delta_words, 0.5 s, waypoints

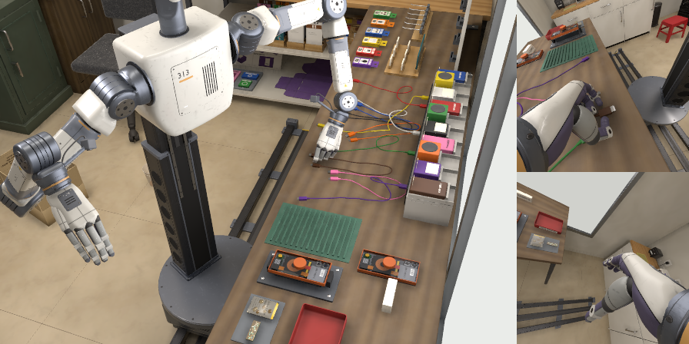R -416 865 781, 0 100 0, 67 0 -74, 96, tips 15 -12 123, 21 106 124, 4 106 125, -13 107 122, -28 104 102. L 124 1237 1460, -33 94 10, 27 0 96, 13, tips 17 -27 107, 17 -67 108, 7 -43 71, -10 -41 61, -21 -39 56. Base. Camera 1237, -4 66 75, 100 6 0

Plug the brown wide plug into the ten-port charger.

R right 0 L down 2 away 3 ccw 3 open 1t500500500i500500500m500500503r500501504l500500504 B500500500
